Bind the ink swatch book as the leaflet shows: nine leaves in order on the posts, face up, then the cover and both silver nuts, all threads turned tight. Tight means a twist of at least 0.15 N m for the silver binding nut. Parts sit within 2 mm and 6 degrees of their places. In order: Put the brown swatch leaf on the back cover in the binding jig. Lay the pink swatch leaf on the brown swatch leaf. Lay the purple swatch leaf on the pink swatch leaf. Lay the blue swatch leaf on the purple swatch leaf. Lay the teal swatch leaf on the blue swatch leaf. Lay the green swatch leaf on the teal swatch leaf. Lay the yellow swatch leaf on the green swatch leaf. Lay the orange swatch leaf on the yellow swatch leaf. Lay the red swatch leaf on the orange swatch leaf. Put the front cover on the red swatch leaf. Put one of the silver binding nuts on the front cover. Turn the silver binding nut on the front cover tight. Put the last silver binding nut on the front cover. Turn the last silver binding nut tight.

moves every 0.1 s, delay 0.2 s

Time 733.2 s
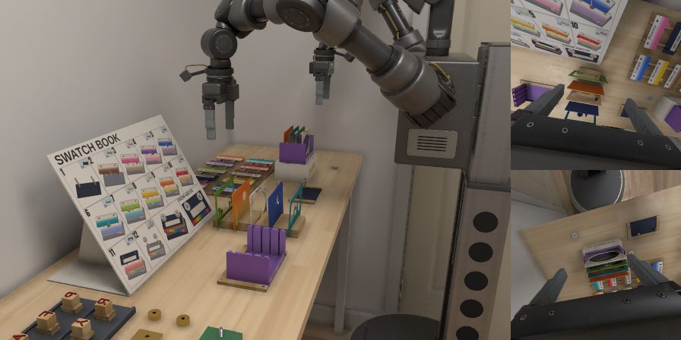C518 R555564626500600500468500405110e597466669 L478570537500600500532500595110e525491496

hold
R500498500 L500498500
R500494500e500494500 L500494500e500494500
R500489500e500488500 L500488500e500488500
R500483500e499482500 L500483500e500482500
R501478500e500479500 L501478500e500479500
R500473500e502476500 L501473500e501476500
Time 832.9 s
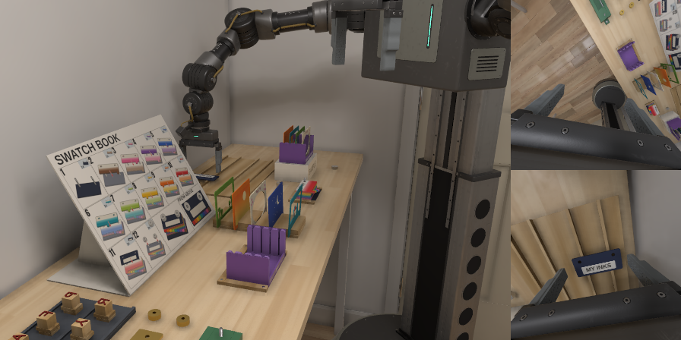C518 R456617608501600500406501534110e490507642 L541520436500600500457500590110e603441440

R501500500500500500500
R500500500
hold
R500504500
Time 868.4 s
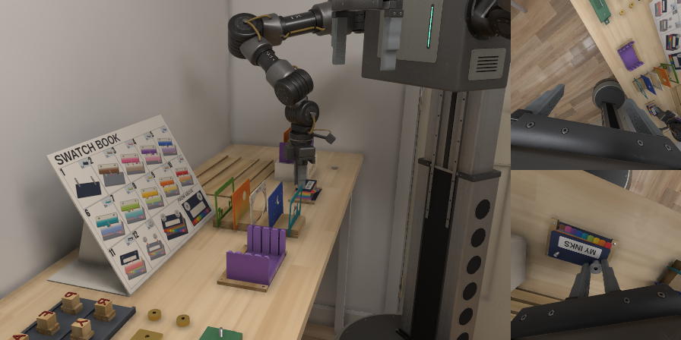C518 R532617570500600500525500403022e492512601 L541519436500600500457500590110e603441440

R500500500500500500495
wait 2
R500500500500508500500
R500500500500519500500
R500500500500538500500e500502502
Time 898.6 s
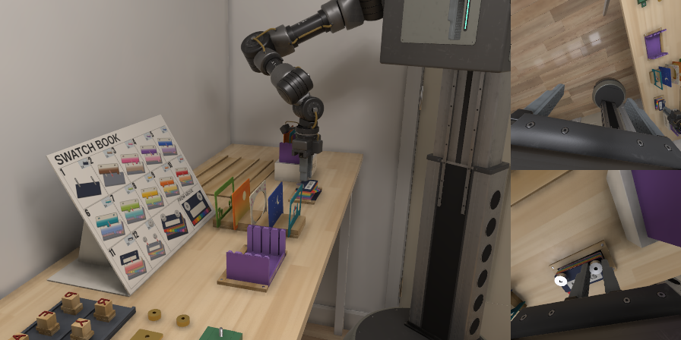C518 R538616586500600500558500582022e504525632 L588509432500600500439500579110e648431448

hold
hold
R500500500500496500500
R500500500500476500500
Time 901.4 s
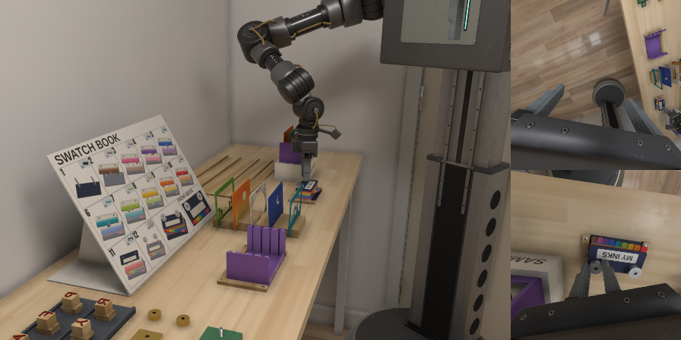C518 R538616586500600500504500400022e501517625 L588509432500600500439500579110e648431448

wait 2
R500500500500508500500
R500500500500519500500
R500500500500536500500e500501502
R500500500500550500500
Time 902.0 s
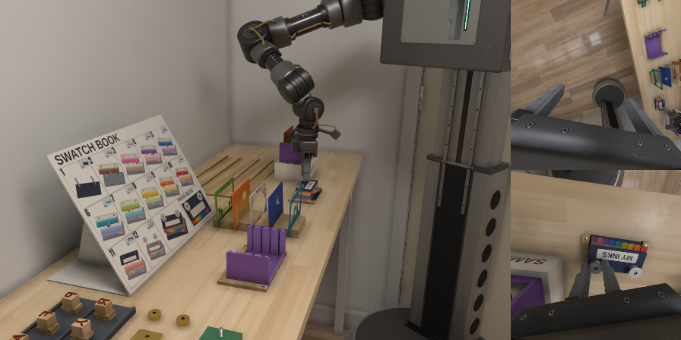C518 R538616586500600500501500400022e501517625 L588509432500600500439500579110e648431448

R500500500500557500500
R500500500500559500500
R500500500500560500500
R501500500500560500500e502504503
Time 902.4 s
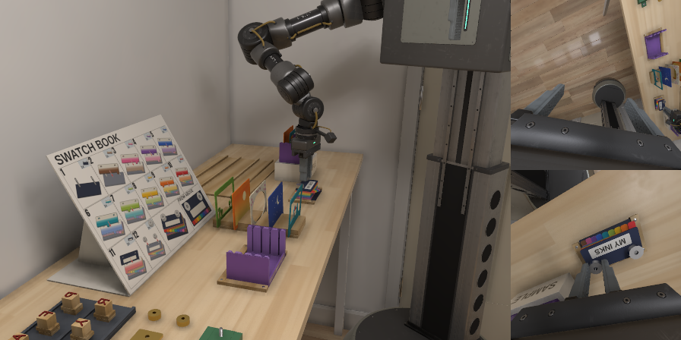C518 R538616586500600500442500419022e501518627 L588509432500600500439500579110e648431448

R500500500500560501500
R500500499500560501500
R500500499500560500500
R500500500500560500500
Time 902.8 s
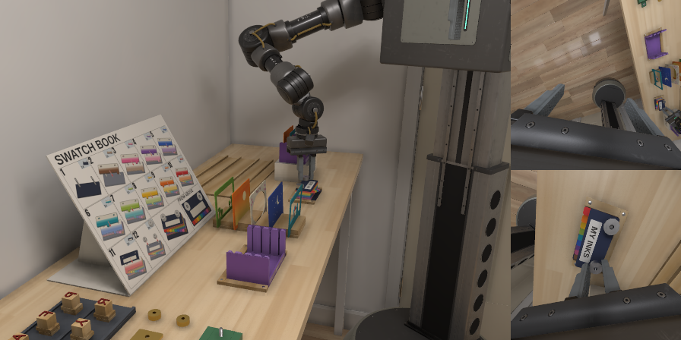C518 R538617587500600500402500479022e502520629 L588509432500600500439500579110e648431448

R500500500500559500500e501502502
R500500500500560501500
R500500500500559500500
R501500500500560500500
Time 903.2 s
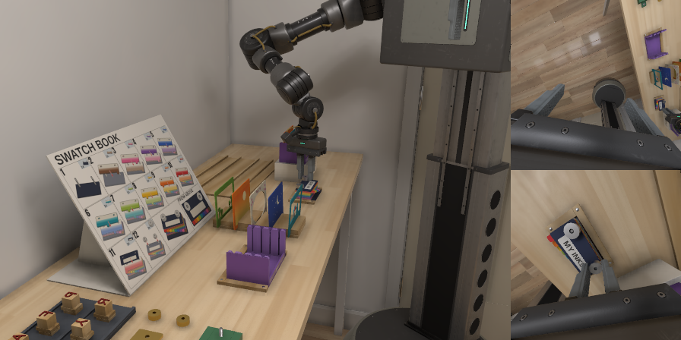C518 R538617586500600500426500567022e503522630 L588509432500600500439500579110e648431448

R500500500500560500500
R500500500501560500500
R500500500501559500500e501503500
R500500500500555500500
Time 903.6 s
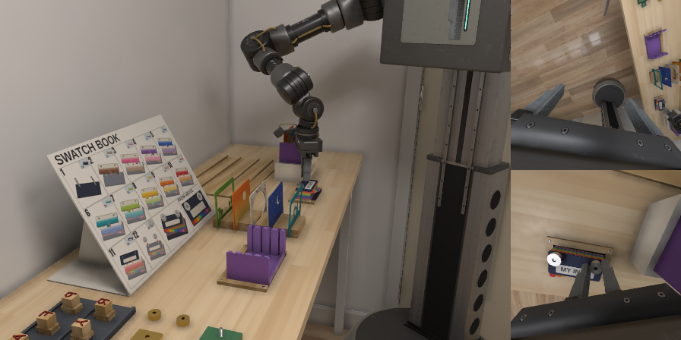C518 R538617586500600500500500600022e504525632 L588509432500600500439500579110e648431448

R500500500500536500500
R500500500500515500510
R500500500500503500508
hold
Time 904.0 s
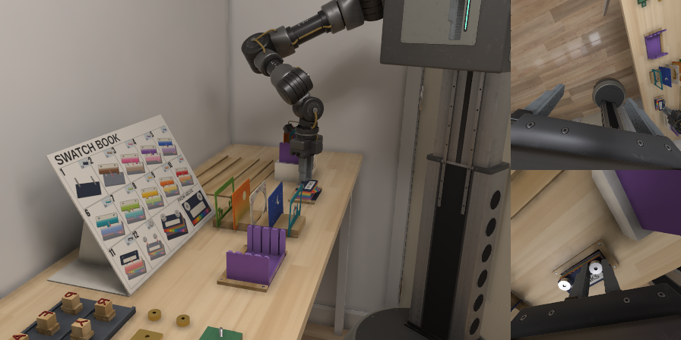C518 R538617586500600500566500575022e504526633 L588509432500600500439500579110e648431448

hold
R500500500500496500500
R500500500500476500500
R500500500500453500500
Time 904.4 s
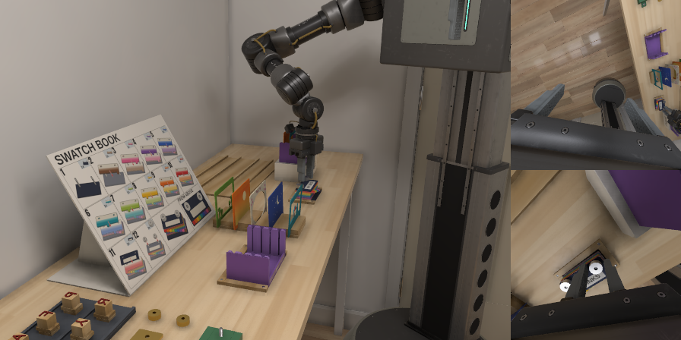C518 R538617586500600500568500573030e504526633 L588509432500600500439500579110e648431448

R500499500500441500500e497494495
R500499500500439500500
R501500500500438500500
R501500500500438500500
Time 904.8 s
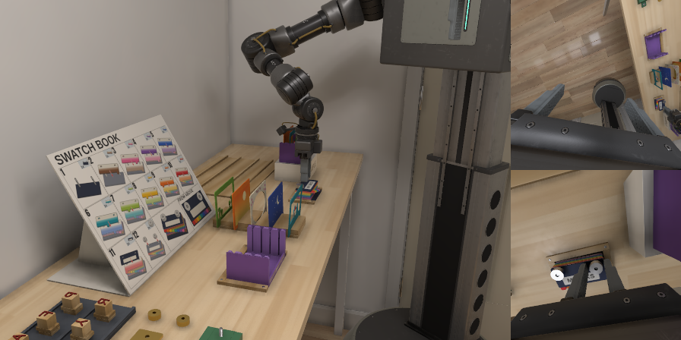C518 R538617586500600500521500598030e504525632 L588509432500600500439500579110e648431448

R500500500500438500500e497494496
R500500500500438500500
R500500500500438500500
R501500500500438499500
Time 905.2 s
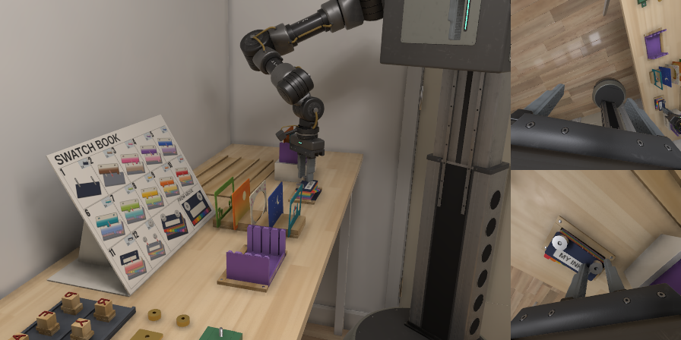C518 R538617586500600500438500579030e503523630 L588509432500600500439500579110e648431448

R500500500500438499500e497493497
R500500500500438500500
R499499500500438500500
R500500500500439500500
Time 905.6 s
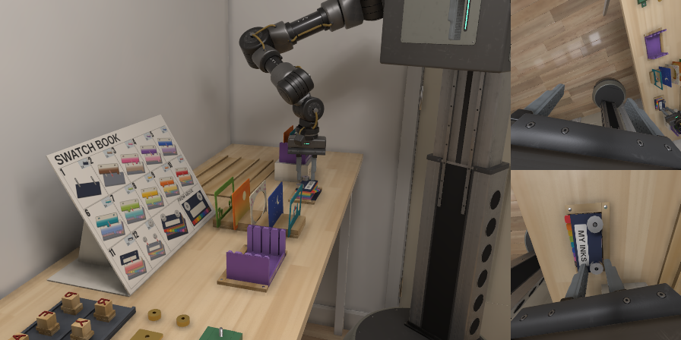C518 R538617586500600500401500514030e502521629 L588509432500600500439500579110e648431448

R500500500500438499500
R500500500500438499500e497494496
R500499500500441500500
R501500501499447500495
